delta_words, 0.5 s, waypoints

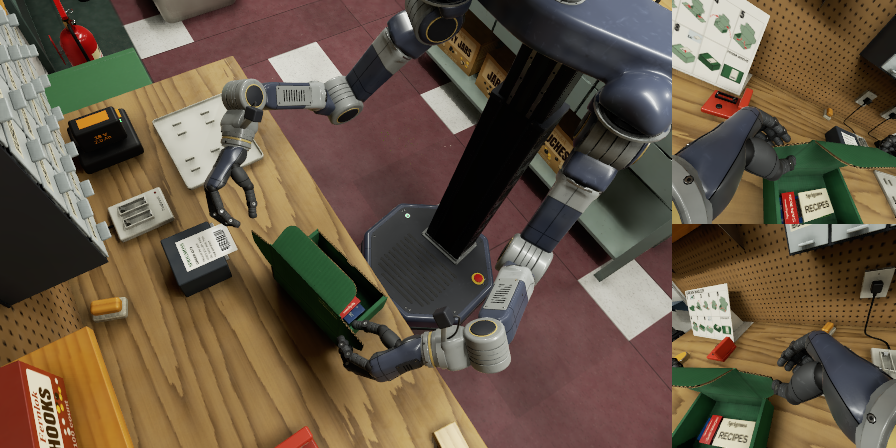R -145 827 455, 43 63 -65, -82 -3 -58, 22, tips 15 28 124, 21 65 125, 4 66 125, -12 66 122, -28 68 109. L 69 852 229, -65 47 60, 63 -10 77, 22, tips 15 -29 124, 21 -65 126, 4 -65 125, -12 -66 122, -27 -69 109. Base. Camera 1899, 4 88 47, 100 -5 0

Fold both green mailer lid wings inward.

R right 22 down 24 near 25 tipaway 1 cw 2 tipright 3 open 1t500500500i500500500m500500500r500500500l500500500 L right 6 down 3 near 2 tipnear 10 ccw 3 tipright 4 open 1t500501500i500500500m500500501r500500500l500500500 B500500500
